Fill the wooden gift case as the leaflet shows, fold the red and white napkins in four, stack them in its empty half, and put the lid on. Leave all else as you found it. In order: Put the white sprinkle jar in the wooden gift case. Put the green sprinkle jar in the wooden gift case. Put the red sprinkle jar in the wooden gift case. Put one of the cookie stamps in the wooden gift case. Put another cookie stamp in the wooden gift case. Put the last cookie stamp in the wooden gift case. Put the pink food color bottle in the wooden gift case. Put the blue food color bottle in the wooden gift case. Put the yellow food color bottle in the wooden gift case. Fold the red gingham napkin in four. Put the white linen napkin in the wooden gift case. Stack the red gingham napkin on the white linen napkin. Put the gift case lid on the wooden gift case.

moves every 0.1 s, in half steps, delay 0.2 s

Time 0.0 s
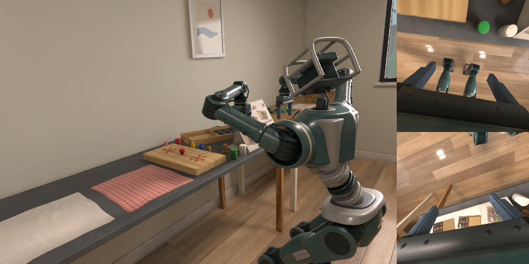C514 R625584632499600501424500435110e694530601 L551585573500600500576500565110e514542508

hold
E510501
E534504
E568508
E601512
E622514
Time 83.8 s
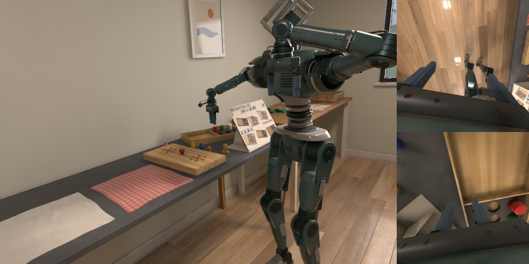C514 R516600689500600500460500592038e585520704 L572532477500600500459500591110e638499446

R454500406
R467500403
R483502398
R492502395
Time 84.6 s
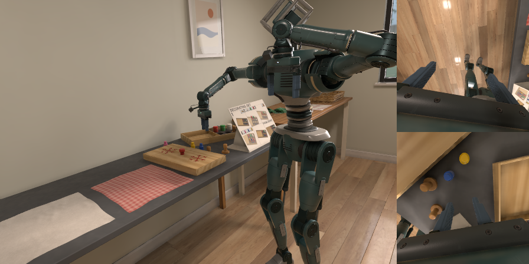C514 R505601647500600500460500592041e554517696 L572532477500600500459500591110e638499446

R506520405e430498454
R511532418e436498454
R512538447e453502461
R511536471
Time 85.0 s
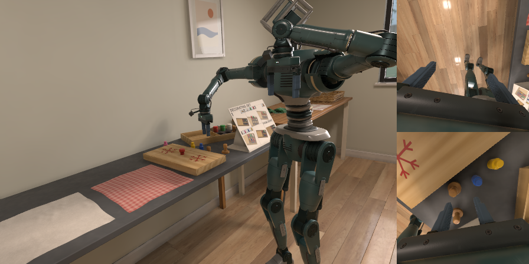C514 R506605627500600500460500592046e539517686 L572532476500600500459500591110e638499446

R506522487498500501500
hold
R500502500
hold
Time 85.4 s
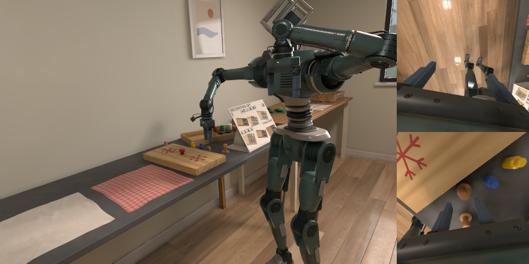C514 R508610623500600500460500592046e535518682 L572532477500600500459500591110e638500446

R500502500
R501516504
R500536506500500500497
R500554506
R501564504
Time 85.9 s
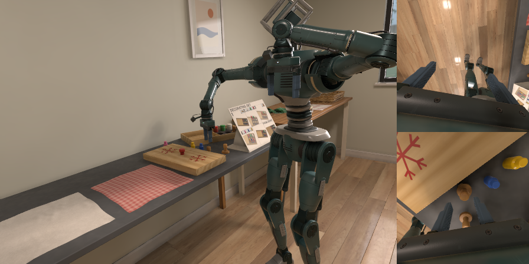C514 R508612623500600500460500592045e534519682 L572532476500600500459500591110e638500446

R501554502502500499500
R500538500
R500518500500500500500
R500506500
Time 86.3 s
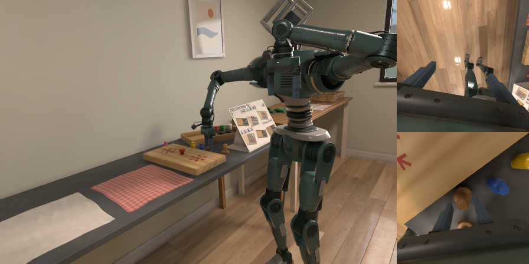C514 R508624624500600501460499592043e531523677 L572532477500600500459500591110e638500446

hold
hold
R500500500500500500496
hold
hold
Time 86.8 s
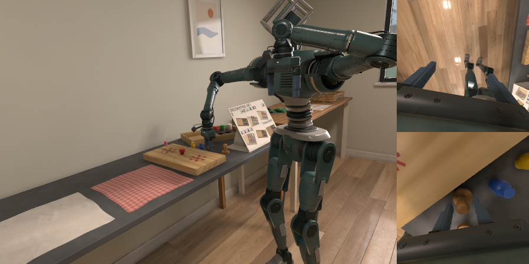C514 R508625624500600500460500592043e531523677 L572532476500600500459500591110e638500446

R500500500500500500496
hold
R500500500500500500496
hold
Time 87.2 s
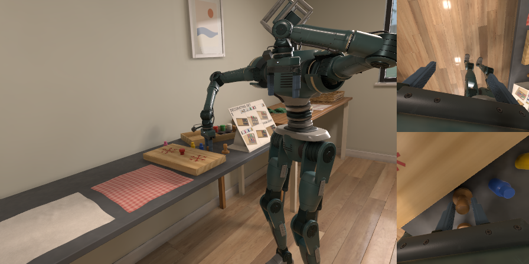C514 R508625624500600500460500592035e531523677 L572532476500600500459500591110e638500446

R500500500500500500496
hold
R500500500500500500496
hold
